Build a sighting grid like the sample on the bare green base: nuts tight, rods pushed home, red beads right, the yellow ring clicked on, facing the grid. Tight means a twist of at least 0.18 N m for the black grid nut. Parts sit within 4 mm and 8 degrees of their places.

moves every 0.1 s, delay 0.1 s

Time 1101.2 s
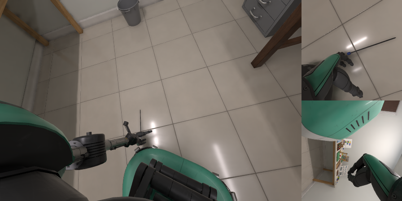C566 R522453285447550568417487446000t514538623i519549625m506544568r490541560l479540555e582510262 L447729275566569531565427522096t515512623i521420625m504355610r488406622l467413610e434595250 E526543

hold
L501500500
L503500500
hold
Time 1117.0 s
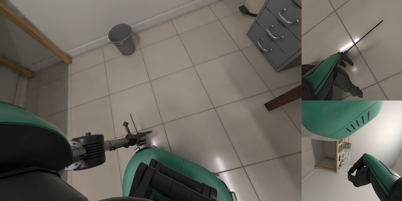C566 R522453285447550568417487446000t514538623i518549625m506544568r490541560l479540555e582510262 L447729273566569530565427522096t515512623i521420625m504355610r488406622l467413610e433595249 E526543

B503502499
hold
B501501500
B501501500
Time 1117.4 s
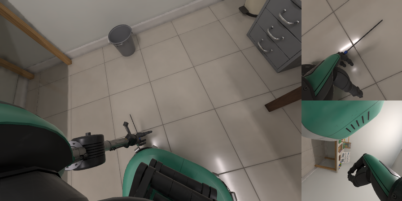C566 R522453285447550568417487446000t514538623i518549625m506544568r490541560l479540555e582510262 L447729274566569531565427522096t515512623i521420625m504355610r488406622l467413610e433595249 E526543

B503502499
B504503499
B506505499
B506506499
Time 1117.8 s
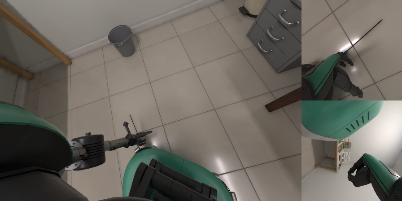C566 R522453285447550568417487446000t514538623i518549625m506544568r490541560l479540555e582510262 L447729274566568531565427522096t515512623i521420625m504355610r488406622l467413610e433595249 E526543

B507506498
B508506498
B509506498
B508507498
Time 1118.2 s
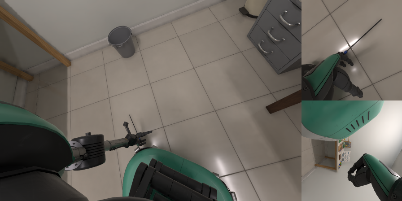C566 R522453285447550568417487446000t514538623i518549625m506544568r490541560l479540555e582510262 L447729274566568531565427522096t515512623i521420625m504355610r488406622l467413610e433595249 E526543

B507506499
B506506499
B506504499
B504503498
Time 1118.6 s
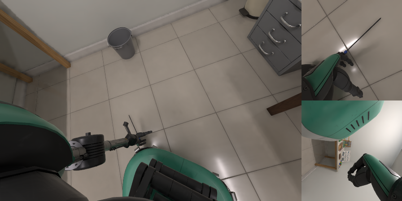C566 R522453285447550568417487446000t514538623i518549625m506544568r490541560l479540555e582510262 L447729274566568531565427522096t515512623i521420625m504355610r488406622l467413610e434595249 E526543

B503502499
hold
hold
hold
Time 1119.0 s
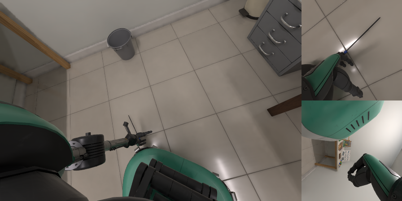C566 R522453285447550568417487446000t514538623i518549625m506544568r490541560l479540555e582510262 L447729274566568531565427522096t515512623i521420625m504355610r488406622l467413610e433595249 E526543

hold
hold
hold
hold
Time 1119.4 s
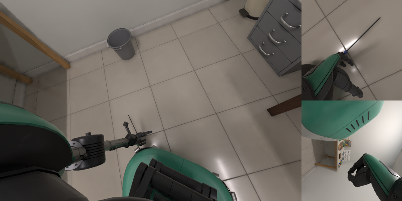C566 R522453285447550568417487446000t514538623i518549625m506544568r490541560l479540555e582510262 L447729274566568531565427522096t515512623i521420625m504355610r488406622l467413610e433595249 E526543

B502503500
B507509500
B512514500
B511513500
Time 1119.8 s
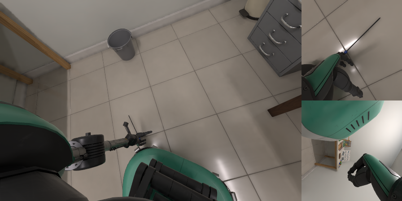C566 R523453285447550568417487446000t514538623i518549625m506544568r490541560l479540555e582511263 L446729274566569531565427521096t515512623i521420625m504355610r488406622l467413610e433595250 E526543

hold
hold
Lm505494495
Lm505494494 B500501500
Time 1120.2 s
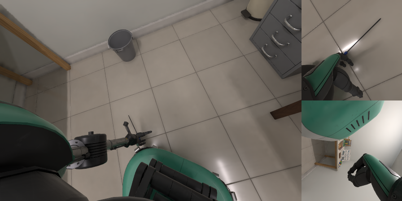C566 R522454285447550568417487446000t514538623i518549625m506544568r490541560l479540555e582511262 L446730274565570530566429523096t515512623i521420625m503357611r488406622l467413610e435596250 E526543

Lm501498498 B502502500
Lm499501501 B503503500
B503503500
Lm499502502 B503504500
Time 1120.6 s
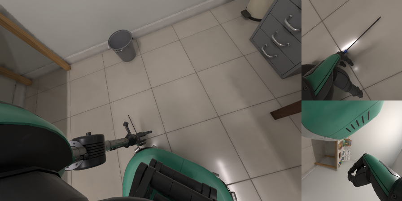C566 R522453285447550568417487446000t514538623i518549625m506544568r490541560l479540555e582510262 L447729274566569531565427522096t515512623i521420625m506353608r488406622l467413610e434595249 E526543

Lm499501501 B503504500
B503505500
B504505500
B504505500
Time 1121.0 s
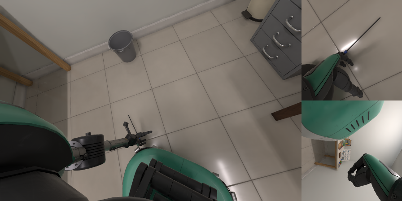C566 R522453285447550568417487446000t514538623i518549625m506544568r490541560l479540555e582510262 L447729274566569531565427522096t515512623i521420625m504354609r488406622l467413610e433595249 E526543

B505505500
B505506500
B505507500
B505507500
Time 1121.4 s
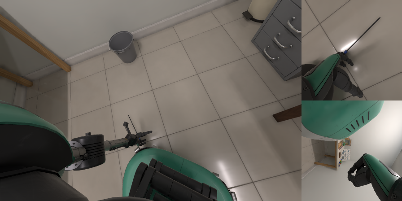C566 R522453285447550568417487446000t514538623i518549625m506544568r490541560l479540555e582510262 L447729274566568531565427522096t515512623i521420625m504354609r488406622l467413610e433595249 E526543

B506507500
B506508500
Ri500502500 B506508500
B507508500
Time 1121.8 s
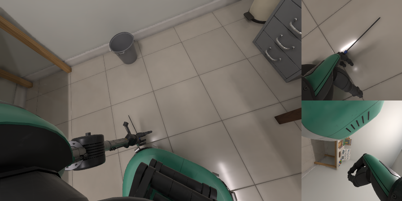C566 R522453285447550568417487446000t514538623i518549625m506544568r490541560l479540555e582510262 L447729274566569531565427522096t515512623i521420625m504354609r488406622l467413610e433595249 E526543

B507508500
B507509500
B507509500
B507509500
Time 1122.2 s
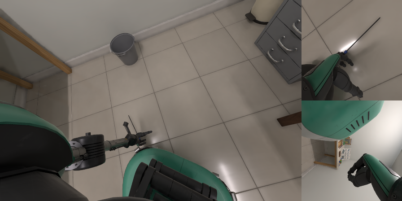C566 R522453285447550568417486446000t514538623i519549625m506544568r490541560l479540555e582510262 L446729274566569531565427522096t515512623i521420625m504354609r488406622l467413610e433595249 E526543

B507509500
B507509500
B508509500
B507509500
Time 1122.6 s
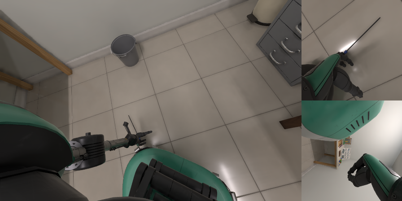C566 R522453285447550568417487446000t514538623i519549625m506544568r490541560l479540555e582510262 L447729274566568531565427522096t515512623i521420625m504354609r488406622l467413610e433595249 E526543

B507509500
B507509500
B508509500
B507509500
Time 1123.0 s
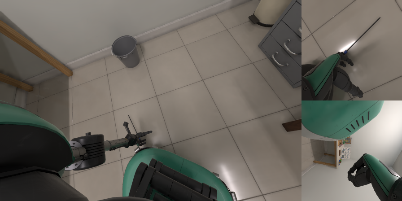C566 R522453285447550568417487446000t514538623i519549625m506544568r490541560l479540555e582510262 L447729274566568531565427522096t515512623i521420625m504354609r488406622l467413610e433595249 E526543

B507509500
B507508500
B507508500
B507508500
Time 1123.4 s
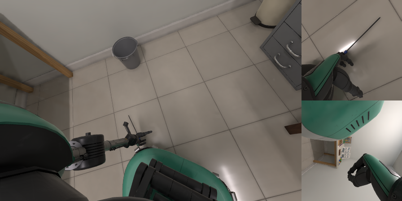C566 R522453285447550568417487446000t514538623i519549625m506544568r490541560l479540555e582510262 L447729274566568531565427522096t515512623i521420625m504354609r488406622l467413610e434595249 E526543

B506508500
B506508500
B506508500
B506507500
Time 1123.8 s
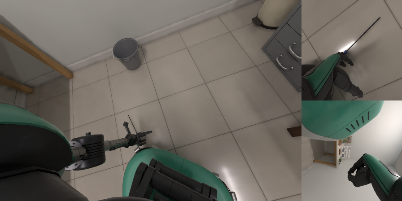C566 R522453285447550568417487446000t514538623i519549625m506544568r490541560l479540555e582510262 L447729274566569531565427522096t515512623i521420625m504354609r488406622l467413610e433595249 E526543

B505506500
B505506500
B505506500
Ri499502500 B504506500
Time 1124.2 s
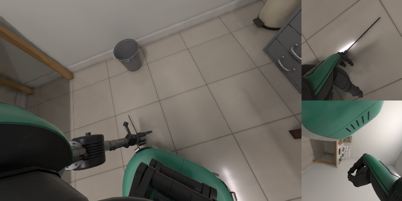C566 R522453285447550568417487446000t514538623i519549625m506544568r490541560l479540555e582510262 L447729274566569531565427522096t515512623i521420625m504354609r488406622l467413610e433595249 E526543

B504505500
B504505500
B504504500
Ri500502500 B503504500
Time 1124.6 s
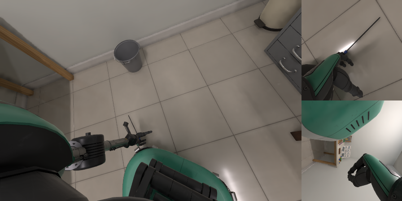C566 R522453285447550568417487446000t514538623i518549625m506544568r490541560l479540555e582510262 L447729274566568531565427522096t515512623i521420625m504354609r488406622l467413610e433595249 E526543

Ri500502500 B502503500
Ri500502500 B502503500
Ri500502500
Ri500502500 B501501500
